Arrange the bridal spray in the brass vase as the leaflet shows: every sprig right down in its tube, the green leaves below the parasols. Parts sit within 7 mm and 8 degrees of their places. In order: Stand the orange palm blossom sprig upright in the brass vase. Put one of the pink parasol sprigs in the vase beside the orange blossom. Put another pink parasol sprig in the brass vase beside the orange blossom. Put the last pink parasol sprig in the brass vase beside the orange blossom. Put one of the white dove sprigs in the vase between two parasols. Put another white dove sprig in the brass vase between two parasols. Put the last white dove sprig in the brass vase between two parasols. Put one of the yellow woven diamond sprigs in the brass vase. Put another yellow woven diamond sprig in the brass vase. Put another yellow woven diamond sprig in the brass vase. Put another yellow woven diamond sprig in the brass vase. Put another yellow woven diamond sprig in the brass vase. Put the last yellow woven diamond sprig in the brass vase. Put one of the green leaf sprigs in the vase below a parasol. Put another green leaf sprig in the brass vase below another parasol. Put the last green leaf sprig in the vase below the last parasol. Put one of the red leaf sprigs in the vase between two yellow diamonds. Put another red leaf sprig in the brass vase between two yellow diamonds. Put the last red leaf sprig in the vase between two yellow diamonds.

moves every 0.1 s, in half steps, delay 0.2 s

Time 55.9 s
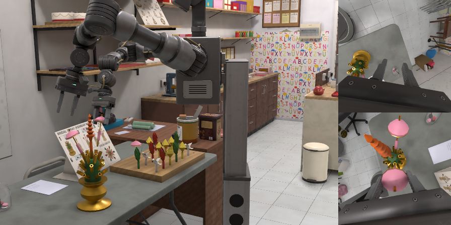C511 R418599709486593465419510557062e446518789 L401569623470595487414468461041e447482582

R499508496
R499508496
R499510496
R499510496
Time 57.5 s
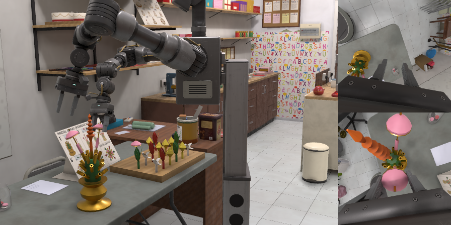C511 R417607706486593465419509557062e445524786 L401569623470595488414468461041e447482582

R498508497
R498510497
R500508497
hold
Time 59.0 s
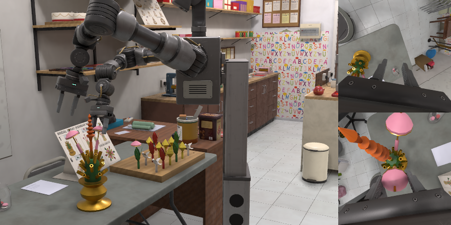C511 R416609705486593465419510557062e445526785 L401569623470595487414468461041e447482582

R500500500500500500514
hold
hold
hold
R502492503498500501500
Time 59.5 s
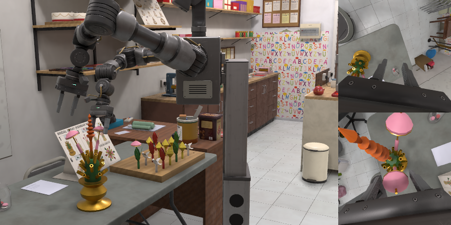C511 R416609705486593465419510557077e445526785 L401569623470595487414468461041e447482582

R505480509
R507460518
R509444524
R515446544500498500500
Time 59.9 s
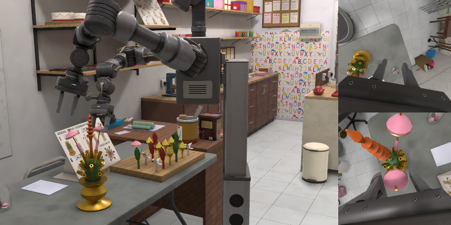C511 R417606706486592465419510557076e445525786 L401569623470595488414468461041e447482582

R520466571501494502503
R525492595501488502500e539486587
R526510607502486503507e546498594
R526524610502486503500e552508594
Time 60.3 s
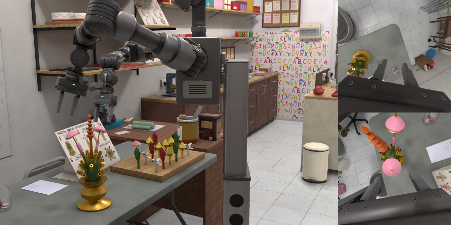C511 R420597718486592465417508555079e449518796 L401569623470595488414468461041e447482582

R528530608502486503500e557516588
R526532607502484503500e560512582
R526536607502484503500
R525538605502486503500
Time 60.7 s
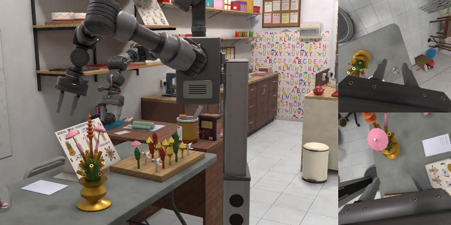C511 R426602741487593464411505546083e460519815 L401569623470595487414468461041e447482582

R526540607505488503500
R525540608505488503500
R523540607504490502500
R525540605506492501500e559506542
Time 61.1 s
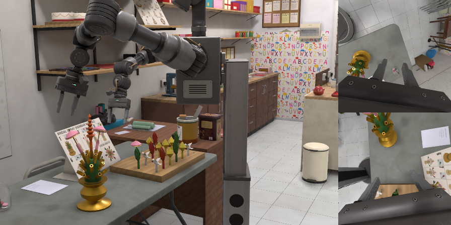C511 R432610763488593466407502536083e474523830 L401569623470595488414468461041e447482582

R522538605507494499500e553504534
R522538605507496499500e549504530
R523538607506498498500
R523540607506498498500
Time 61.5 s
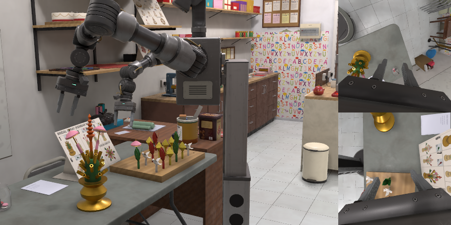C511 R437619786490594468405500531083e487525840 L401569623470595488414468461041e448482582

R523542607506500498500
R522542605506500498500
R522544605506500498500
R522546595506500498500e515512506
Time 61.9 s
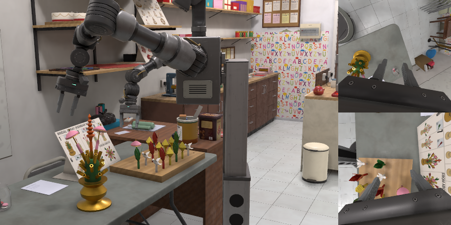C511 R442627808492596472405501530083e496527845 L401569623470595487414468461041e447482582

R520546586e510512503
R515544567504500499500e499516498
R512542547
R506530523503500500500
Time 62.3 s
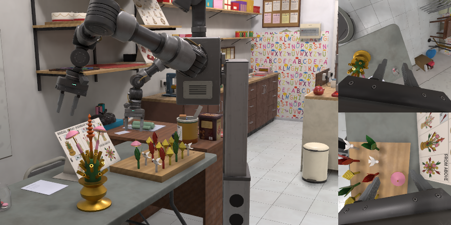C511 R446637828493597475405501530083e500530846 L401569623470595487414468461041e447482582

R503514510
hold
hold
hold
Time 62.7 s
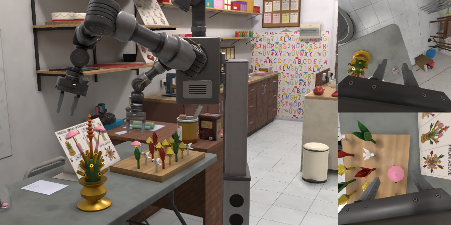C511 R447642833493597476404501529083e499533845 L401569623470595487414468461041e447482582

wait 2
R499500498
hold
R500498497
hold
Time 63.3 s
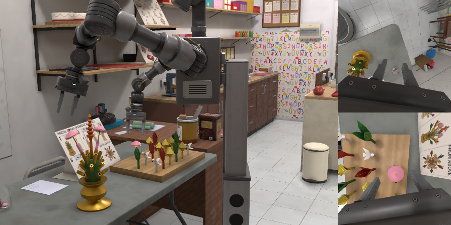C511 R447642833493597476404501530083e499533845 L401569623470595487414468461041e447482582

hold
R500504500
R501522502
R501542502501498502500
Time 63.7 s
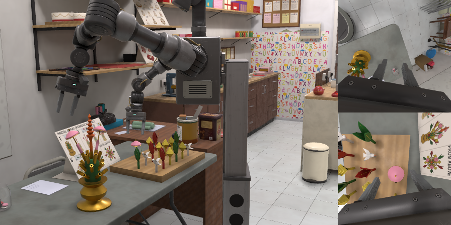C511 R447642832493597476404501530083e499533845 L401569623470595487414468461041e447482582

R500560503
R500568503
R500560500
R502544499
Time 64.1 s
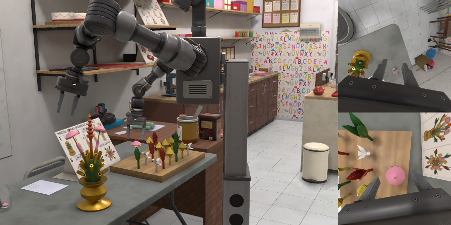C511 R448652833493597477404500529083e497538843 L401569623470595487414468461041e447482582

R501532502
R500524500
R500512500
hold
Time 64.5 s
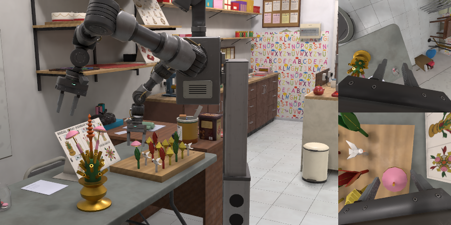C511 R448661833493597477404500529083e494545840 L401569623470595487414468461041e447482582

hold
R500498500500500500460
R500498500500500500460
R500500500500500500460
R500500500500500500460
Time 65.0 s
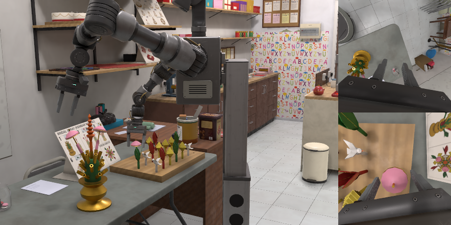C511 R448662833493597477404500529078e493547840 L401569623470595487414468461041e447482582

R502500499500500500490
R502500499500500500490
R500500500500500500490
hold
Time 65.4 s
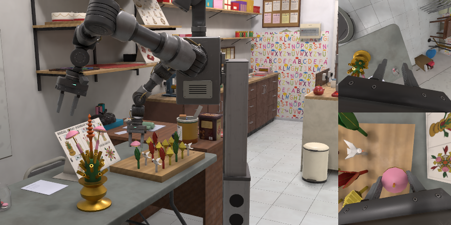C511 R448662833493597477404500529062e493547840 L401569623470595487414468461041e447482582

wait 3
R500486500
R500468500
R500444500
R502426499e520444522
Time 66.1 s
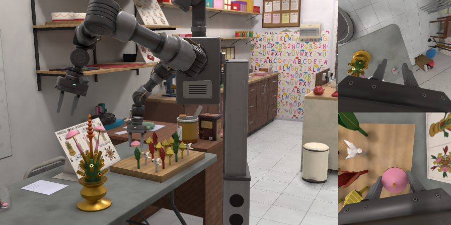C511 R448661833493597477404500529062e494546840 L401569623470595487414468461041e447482582

R505408491500500500500
R508402481503500500500
R511402466503498500500
R514406453503496500500
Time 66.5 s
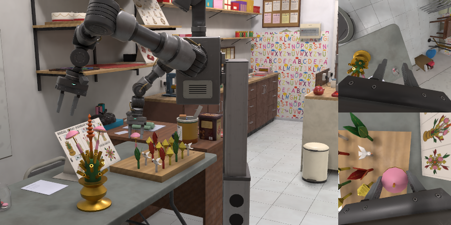C511 R448646832492597477404499529062e499535845 L401569623470595487414468461041e447482582

R517414441504496499500
R519420431504496499500
R519426424506496501500
R518432419506496501500e493470498 Le500500500
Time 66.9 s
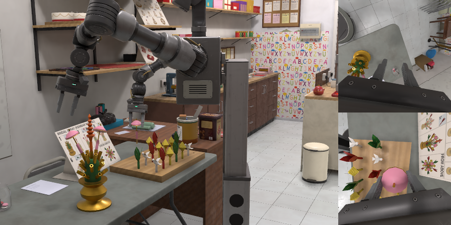C511 R451627823492598480404498527062e507526849 L401569623470595487414468461041e447482582

R517438415504496499500e478468495
R517442412504496499500
R515444409506496501500
R512448409506496501500
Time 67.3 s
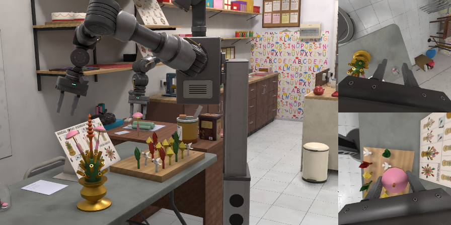C511 R454612807492598484403496525062e507519849 L401569623470595487414468461041e447482582

R508448407506496501500e425462460
R509450406507496499500e413454452
R506452405507496499500e407450441
R502452403506496501500e405446425
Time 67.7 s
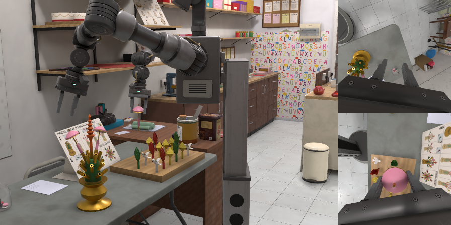C511 R457601788491599488403493522062e495513844 L401569623470595487414468461041e447482582

R500454403506496501500e407432408
R499454406507496499500e414420395
R499458412507498499500e427430395
R495462420506498501500e446442403
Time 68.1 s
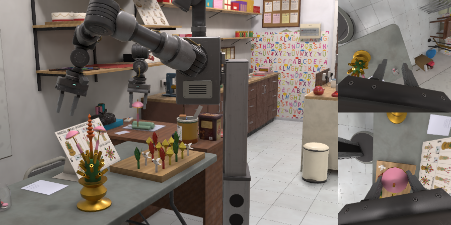C511 R457590768490599493402492519062e475501828 L401569623470595487414468461041e447482582

R493468434504498499500
R495474448
R496486473500500500500
hold
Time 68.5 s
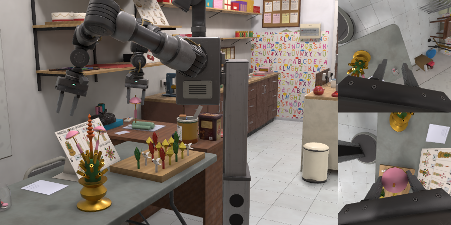C511 R456582751491600498402491517062e462488807 L401569623470595488414468461041e447482582

hold
hold
hold
B500500503
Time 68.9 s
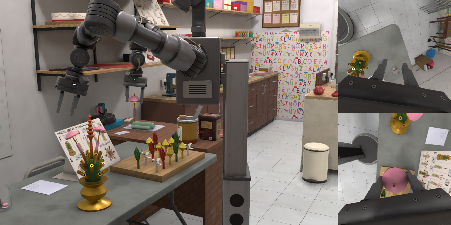C511 R456580747491600498402491517062e460486803 L401569623470595487414468461041e447482582

B500500512
B500500526
R500500497 L502500496 B500500539
B500500550
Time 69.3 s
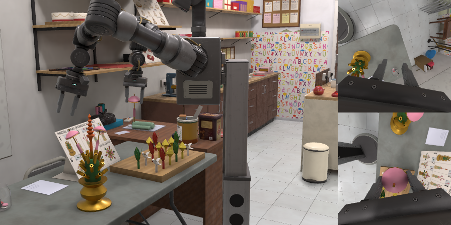C511 R455580746491600498402491515062e459486802 L402569621471595487414468460041e449482581

R501498494 B500500559
L502500496 B500500567
B500500571
R502500499 B500500574
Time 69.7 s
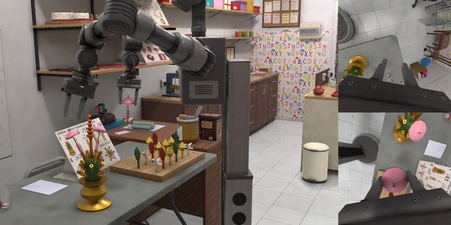C511 R448581732491600497400491501062e443486788 L414569601473595483421468447041e467482568

B500500573
L502500499 B500500571
L502500499 B500500565
B500500557
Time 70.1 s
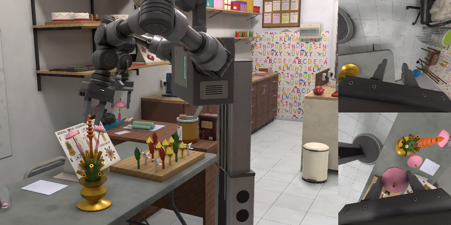C511 R442581709492600495403491478062e424486763 L437569574477595477435468431041e496482553

B500500548
R499500506 L498498504 B500500538
L497498505 B500500525
B500500511
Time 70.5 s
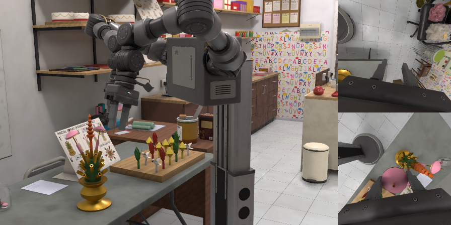C511 R440580690493600494408491461062e414486740 L460569556482595474448468421041e522482546

R498500504 L497500505
hold
hold
hold
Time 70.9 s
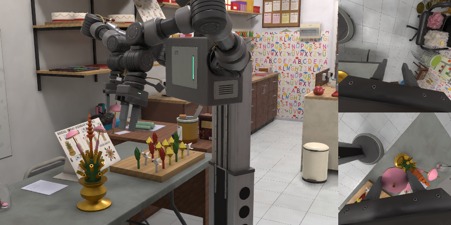C511 R441580685493600493410491457062e412486734 L467569552483595473452468418041e529482546

hold
R497500480502498503500
R486500460505498503500
R476498437509500505500
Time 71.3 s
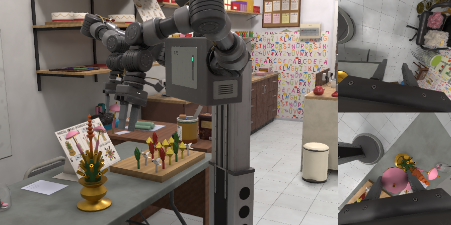C511 R440580686493600493410491457062e412486734 L466569553483595473452468418041e528482546

R467498424512500508500e527480412
R457514430515502509500e532482408
R452534449515504509500e523508420
R461554480509502508500e503534452
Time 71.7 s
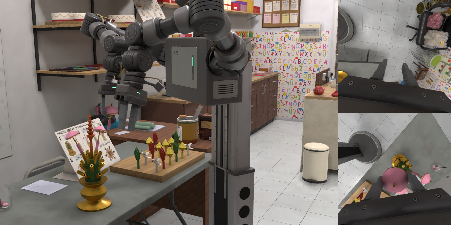C511 R436580674490599500411491456062e415484721 L466569553483595473452468418041e528482546

R471564508504500505500e489546480
R481560521
R486548521
R491536515
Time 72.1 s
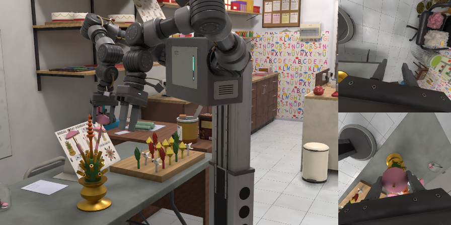C511 R428590668485599508411490456062e416489709 L467569552483595473452468418041e528482546

R495526507
R498512501
hold
R500500503
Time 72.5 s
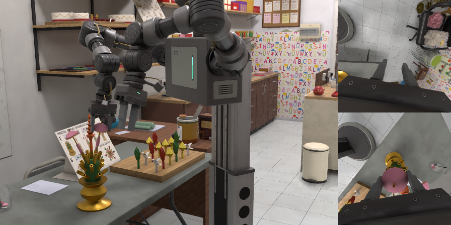C511 R425599671485599507411490457062e413496710 L466569553483595473452468418041e528482546

hold
hold
hold
hold
